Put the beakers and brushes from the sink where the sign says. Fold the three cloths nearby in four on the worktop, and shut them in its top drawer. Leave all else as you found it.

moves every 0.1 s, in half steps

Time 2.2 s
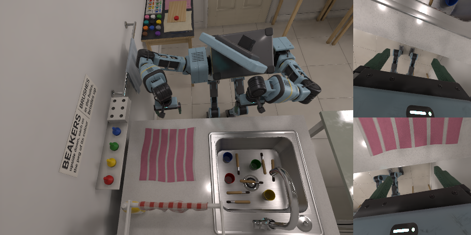C563 R472745378501600500400501494110e443708448 L579745378501600499400501494110e648724387

hold
R500496500 L500496500
R500484502e501480504 L500484502e498490502
R500468502e503462507 L500468502e497474505
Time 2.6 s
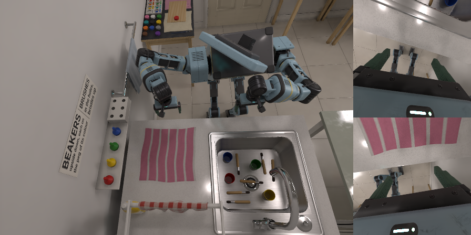C563 R472742378501600500400501494110e443706448 L579742378501600499400501494110e647723387

R500454502498500500500e507448508 L500454502498500500500e496458507
R500448500e509446506 L500448500e496452509
R500448500e507448504 L500448500e498454510
R500456500e505452503 L500456500e500458508
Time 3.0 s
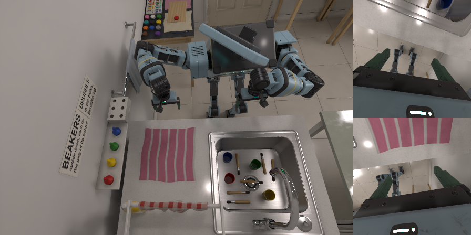C563 R472732379501600499400501494110e445695449 L579731379501600499400501494110e646713389

R500462500e503456503 L500462500e501460506
R500458500e504454501 L500460500e501458506
R500456498e504452501 L500456498e501458506
R500456498e506450501 L500456498e500456508
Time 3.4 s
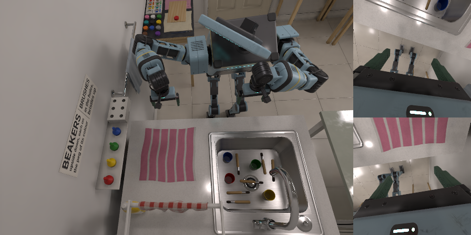C563 R472722378501600499400501494110e446685450 L579722378501600499400501494110e646704391

R500458500e505452503 L500458500e500458508
R500462500e504456501 L500462500e501460506
R500470500e500460500 L500470500e501466504
R500486498502500500500e500472498 L500486498502500500500e503482503
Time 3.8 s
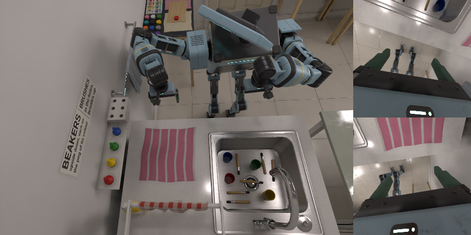C563 R472715379501600499400501494110e446675450 L579714378501600499400501495110e646695392

hold
L500504498
R500498500
hold
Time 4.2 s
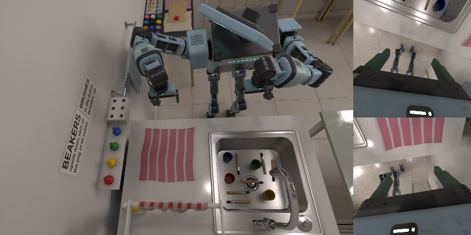C563 R472715378501600500400501494110e446674450 L579715378501600500400501495110e647695392

hold
L500498500
L498500502502498502500
L492500507503498505500
L487502512505496507500e504498501
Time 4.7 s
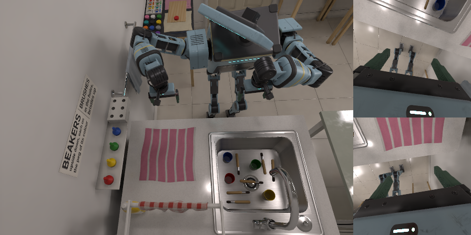C563 R472715378501600500400501494110e446674450 L578715379499600501400499494110e647695392

L481504514506494511500e508496502
L478504518509492514500e506502499
L472504525513490517500e508504500
L467502530517488518500e508504500
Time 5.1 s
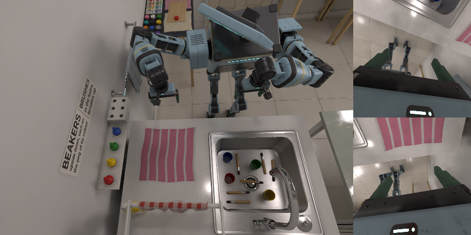C563 R473715378501600500400501494110e446674450 L573716383489599507401490487110e648695392

L464500533520486521500e510504500
L461494539524484523500e511508498
L460492543528480524500e513508499
L457486548531478525500e514502501
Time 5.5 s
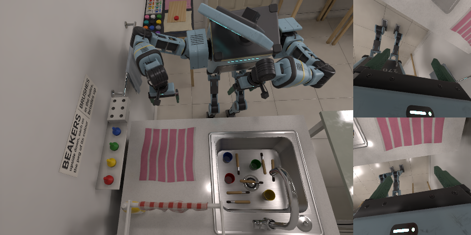C563 R472715378501600500400501494110e446673450 L565715391471593521407477473110e650696392

L457482550538476524500e516508499
L454472552544472524500e516510499
L454464552548470524500e518508500
L457460550555468522500e518512500
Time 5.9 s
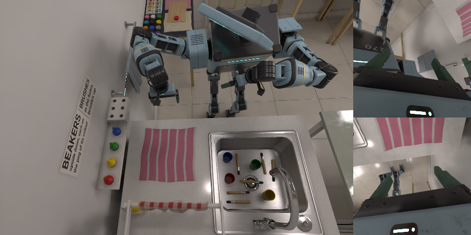C563 R473715378501600500400501494110e446674450 L556711401452580537417473450110e654698392

L459446547559468521500e520506502
L463442539566466518500e520514500
L465434531570464515500e520512500
L469432520577464512500e520508502
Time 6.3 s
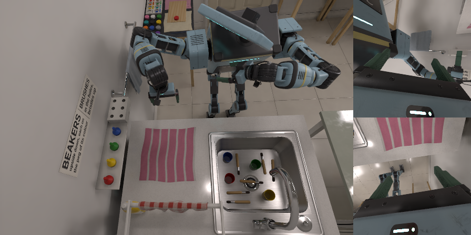C563 R472715378501600500400501494110e446673450 L546697411429546552439497421110e658699392

L472432506582464509500e522508503
L477432493585466506500e520512502
L480432479587466504500e520510502
L483446464592466501500e522516503
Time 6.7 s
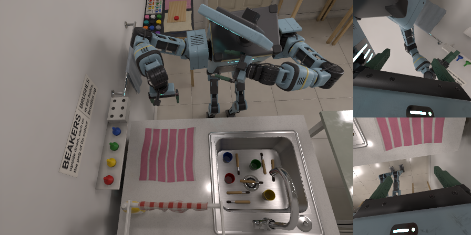C563 R472715378501600500400501494110e447674450 L541683410413509548461546421110e662701393

L490450451594466501500
L495468438595466498500
L499480428595468498500
L502498423597468498500
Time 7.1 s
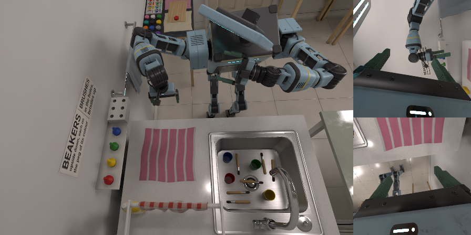C563 R472715378501600500400501494110e447674450 L539675399404486526475586455110e667703394

L507514418597468496500
L514530417593468495500
L519546420591466495500
L524562425589466494500
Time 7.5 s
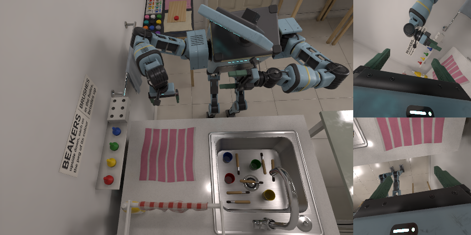C563 R472715378501600500400501494110e447674450 L542681380402484485480594527110e671705395

L529574432585466495500
L535584442581464495500
L539590453575464491500e519506506
L543592462571466491500e517498508
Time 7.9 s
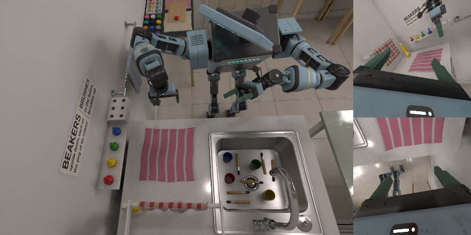C563 R472715378501600500400501494110e447674450 L548696368409502459472569567110e675709396

L547594473567466492500e515500507
L550594484561466491500
L551588492555466489500
L549582500550468488500
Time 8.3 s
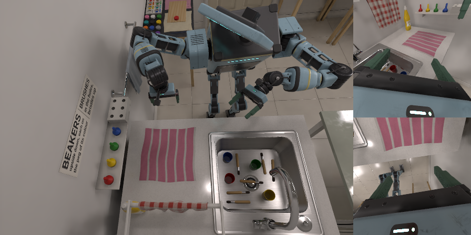C563 R473715378501600500400501494110e446673450 L560718363424535445453529583110e678710397

L550576505545470489500
L549566510539472490500e509496506
L544558513533476489500
L540550515529478490500
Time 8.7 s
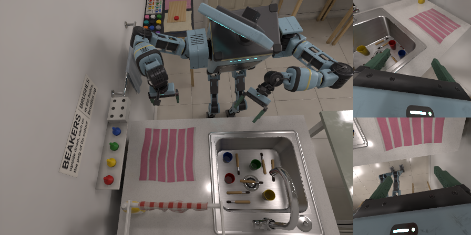C563 R473715378501600500400501494110e446673450 L571733365440557444437509577110e681710399

L536544512524480491500
L530534513520484492500
L522526511516488493500
L517518508511492494500
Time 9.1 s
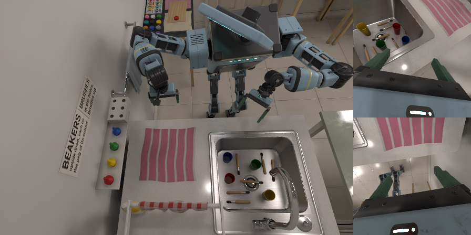C563 R473715378501600500400501494110e446673450 L577741368450568447428501569110e682711399

L509510504507496497500
hold
hold
R508500500503506497500
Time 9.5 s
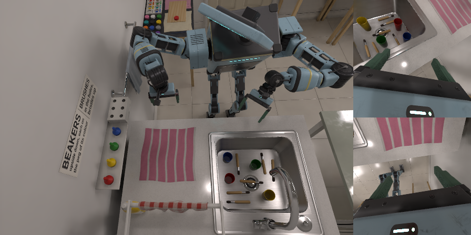C563 R473715378501600500400501494110e446673450 L579742368452571448426500568110e682711399

R516500499506512493495
R527498500506520489500 L500500500
R535498501509524488500
R539498500511526486500
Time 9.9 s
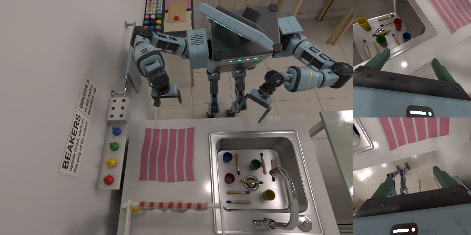C563 R478715378508600505401508507105e448671448 L579742368452571448427500568110e682711399

R539498498512526484495
R539498498512528484500
R539498500511528486500
R539498500511526486500
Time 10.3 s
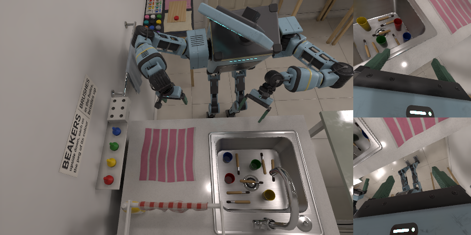C563 R486714378520597511406517528100e451669445 L579742368452571448427500568110e682711399

R539496498510526484495
R537496498510526484500
R537498498511526486500
R539498498511528486500
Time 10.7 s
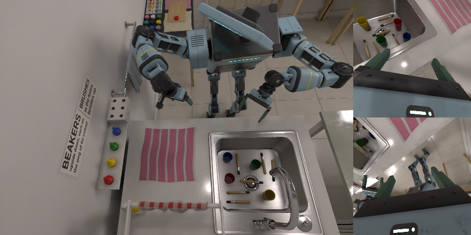C563 R495714378533593513415523548095e452668444 L579742368452571448427500568110e682711399

R539496498510528484495
R537496498510526484500e495514497
R538496496511526486500e490522492
R538498496511526486500e486526491
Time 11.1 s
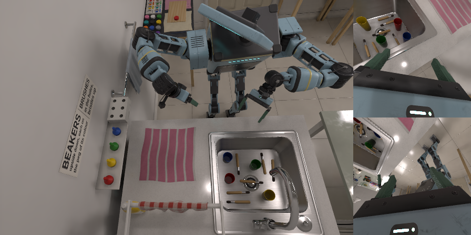C563 R502713377544589513428527564090e451670443 L579742368452571448427500568110e682712399

R540496496510526484495e483526494 L500498500
R539496498510526484500e483526494
R538496496511528486500e485526495
R538496496511528486500e485528495
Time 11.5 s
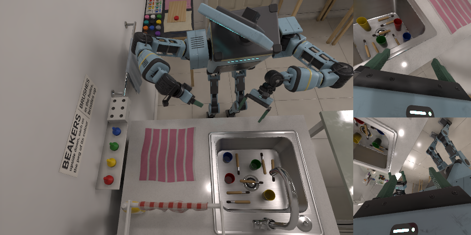C563 R510712377556582509445528579085e448675441 L579742368452571448427500568110e682711399

R538498496512526484495e486526497
R538496496510526484500e490518500
R538496496510526484500e490518500
R538494494509526486500e488522499
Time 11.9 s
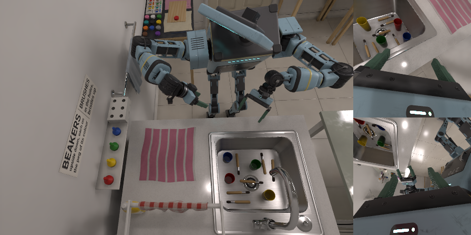C563 R519711376566575504466526590080e445680441 L579742368452571448427500568110e682711399

R536496493511526486495e490522498
R536498495512526484500e491516502
R536496495510526484500e495508505
R528496496509522488500e495506503
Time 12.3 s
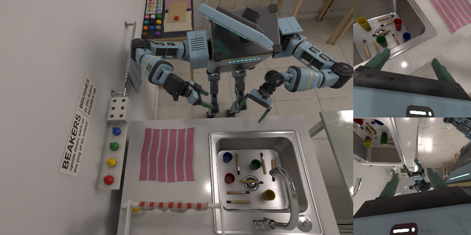C563 R528710374575566495489520597075e444683441 L579742368452571448427500568110e682711399

R519498496506516491500e496508501
R511498498e496506501
hold
R500500500500500500500
